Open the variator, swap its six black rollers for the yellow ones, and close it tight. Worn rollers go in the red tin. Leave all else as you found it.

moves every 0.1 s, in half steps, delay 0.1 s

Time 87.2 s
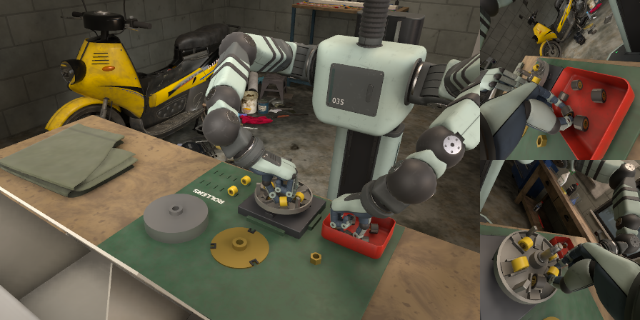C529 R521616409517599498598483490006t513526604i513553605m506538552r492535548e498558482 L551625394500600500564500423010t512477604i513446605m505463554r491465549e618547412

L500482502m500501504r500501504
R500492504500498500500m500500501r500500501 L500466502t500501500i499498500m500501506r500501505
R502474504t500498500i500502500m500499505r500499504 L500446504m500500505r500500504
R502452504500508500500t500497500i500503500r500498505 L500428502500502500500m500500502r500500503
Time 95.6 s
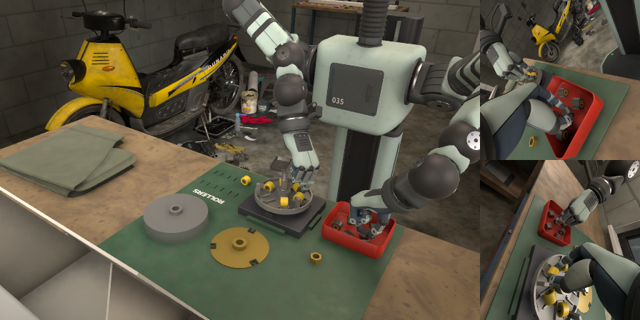C529 R532616422488599508538512408005t513527604i513551605m506538552r492536547e500533497 L560624395499600500563500423007t513475604i513449606m506462553r491464546e624542414

R502500502500500500500i500501500 L502494500t500504500i499497500
Rt500499500i500501500 L500480502t500505500i499492499m500501504r500501503
Rt500497500i500504500 L498462502500494500500i500494500m500501503r500502505
R498498504t500497500i500503500 L496440498500478500500m500501507r500502506
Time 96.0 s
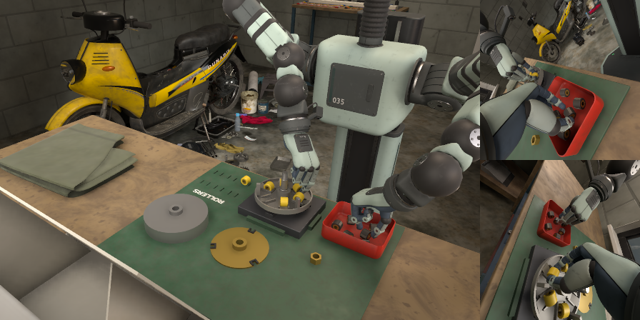C529 R532616421489599508538512408007t512525604i513552605m506538552r492536547e499534497 L560621395499600500564500424012t513479604i512444605m506463554r491464548e625541414

R500492504500498500500t501497500 L491428488500460500500t500500501m500500504r500502506
R500476504t501497500 L477428471500442500500m500500505r500501504
R496458506498504500500t501497500i500501500m500500501r500499501 L464440454500430500500m500500502r500500503
R479448519496520498500t500497500i500503500m500499504r500499504 L457450444502428500500m500500502
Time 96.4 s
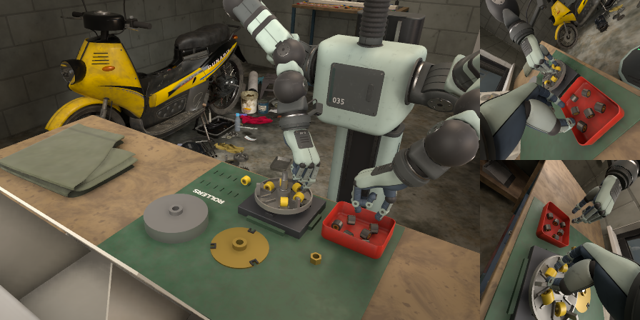C529 R532613422489599508539512408012t513522604i513555605m506538552r492536547e500533498 L557608391500600500586500449015t513480605i513442606m506463560r491467554e631536417

R458452536494540496500i500504500m500498506 L459458446502438500500m500500502
R431472557492564496500m500498506r500499505 L466468460500464498500
R411490572490580494500m499499506r500499504 L477476475
R406498577488586495500r500499504e473492563 L489488488498498500500
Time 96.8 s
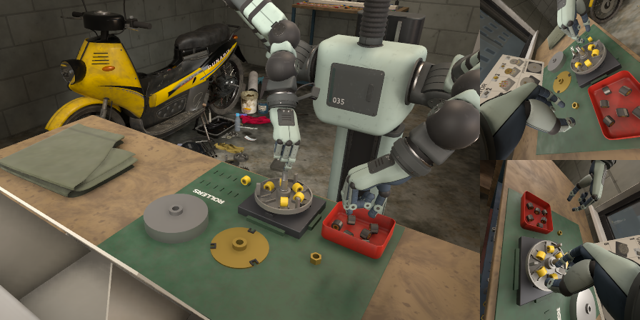C529 R521606430493600506505507400015t513520604i513559605m506536558r492535552e497527508 L549600380500600501598500482014t513479605i513442606m506464562r491466555e629536418

R411506572488584495500r500499503e480496547
R433526557490574496500e491502514
R456544538492558498500m500501501
R479554519496532498500
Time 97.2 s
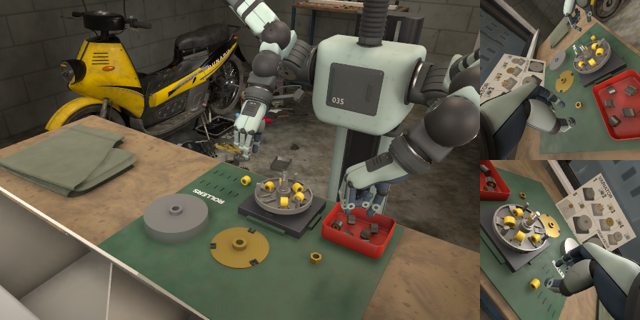C529 R505609443500600500451500413015t513520604i513559605m505536561r492534555e493526518 L548599379500600500599500483014t513479605i513442606m506464562r491466555e627536418

R492546506500512500500
R500526502
L500498504
hold
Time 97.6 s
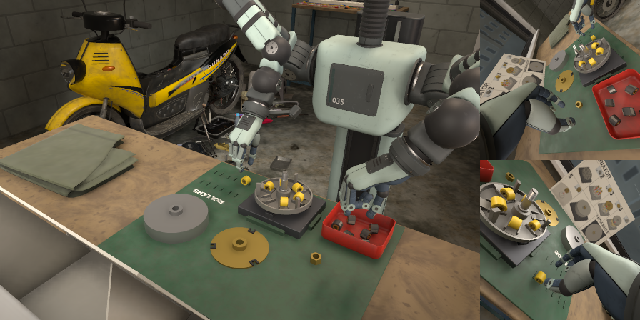C529 R503617444500600500442500418016t513520604i513559605m505537562r492534555e493528513 L548599379500600500598500483014t513479605i513442606m506464562r491466555e627536418

hold
hold
hold
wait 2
R502520502
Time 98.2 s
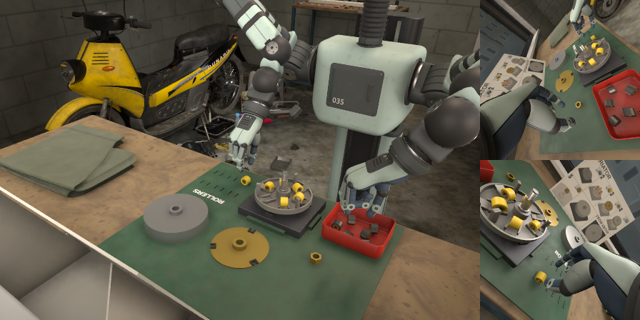C529 R503617444500600500442500418016t513520604i513559605m505537562r492534555e493528513 L548599379500600500598500483014t513479605i513442606m506464562r491466555e627536418

R502540504498500500500t500501500
R502546504t500505500i500496500
R500538502t500508500i500493500
R502522502t500509500i500490500
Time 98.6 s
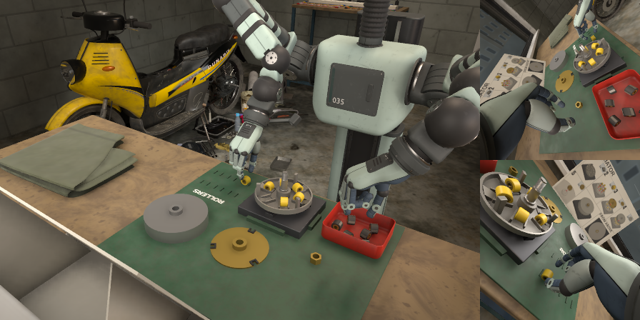C529 R503624444500600499442499418014t513521604i513559605m505537562r492534555e492531510 L548599379500600500598500483014t513479605i513442606m506464562r491466555e627536418

Rt500503499i500497499
Rt500499500i499500500
Rt500502499i500496499
Rt500509498i501490498m500500498r500500498
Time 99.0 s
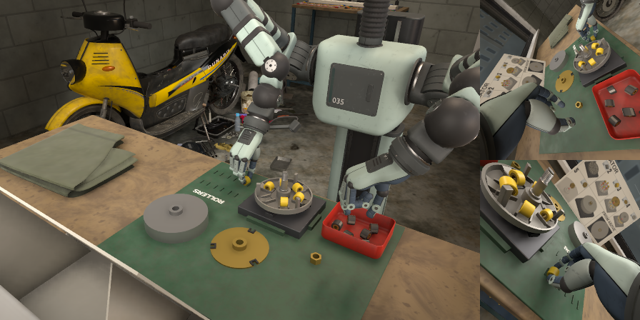C529 R504627444500600499442499418006t513526604i513553605m505537562r492534555e492533508 L548599379500600500598500483014t513479605i513442606m506464562r491466555e627536418

Rt501515496i502485495m500500497
R500496502t501515495i502486495r500500497
R500490502t502515495m500500497
R500474502i503486495r500500498
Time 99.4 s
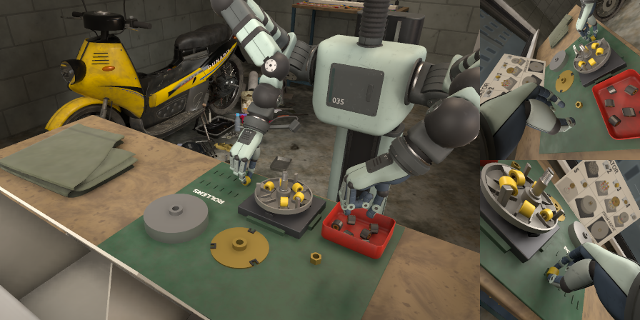C529 R504626444500600499442499418003t512528604i513550605m505537560r492534553e492533508 L548599379500600500598500483014t513479605i513442606m506464562r491466555e627536418

R500456504502496500500m500500497r500500498
R502428502506476500500r500500498
R506412494512454499500
R514424467518436499500m500500498r500500498 L500498504
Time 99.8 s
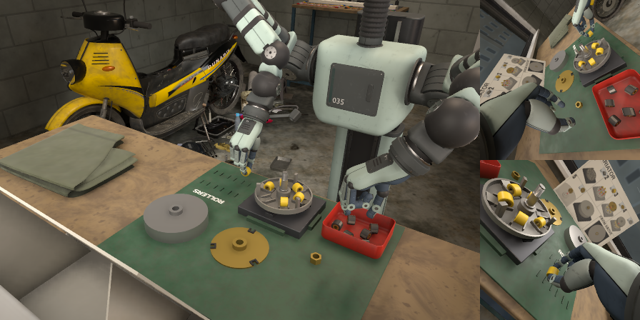C529 R504618444500600501448501415003t513528604i515550605m505537557r492534551e492529515 L548599379500600500598500483014t513479605i513442606m506464562r491466555e627536418

R523450439520428497500e499508480
R532474414522424497500e513518435
R537492402522420499500t503514495m500500498r500501498
R541500402520424499500
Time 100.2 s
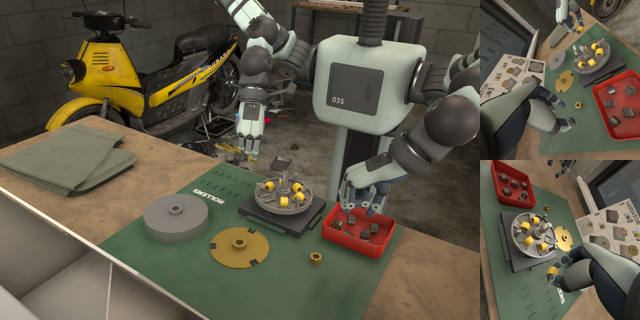C529 R508606433497599514495514401003t512528604i515550605m505537555r492534549e492529514 L548599379500600500598500483014t513479605i513442606m506464562r491466555e627536418

R538502412518434499500
R527510443510458500500
R513518471502482498500m500501499r500501499
R502514492
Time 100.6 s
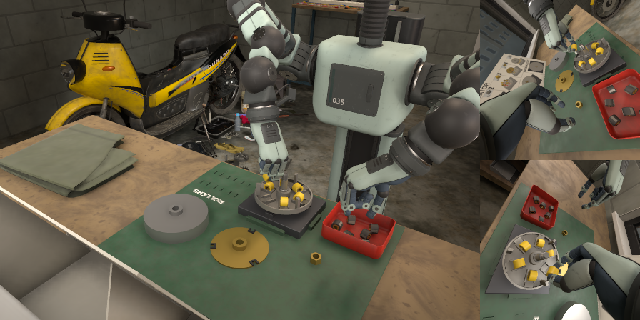C529 R515607415489597523539526412003t513528604i515550605m505537554r492535547e503534494 L549599379500600500598500483014t513479605i513442606m506464562r491466555e627536418

hold
hold
hold
hold
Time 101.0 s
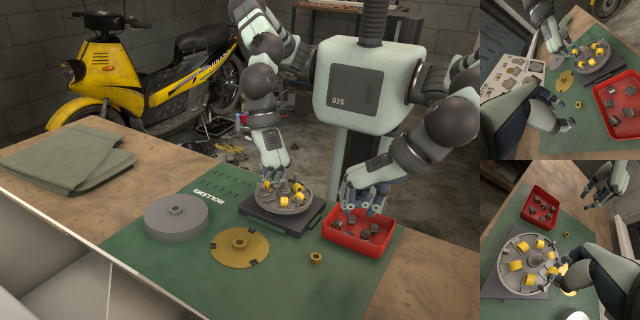C529 R515609414489597523541525412003t513528604i515550605m505538553r492536547e503535492 L548599379500600500598500483014t513479605i513442606m506464562r491466555e627536418

hold
hold
R498498506t504514495r500501500
hold
hold
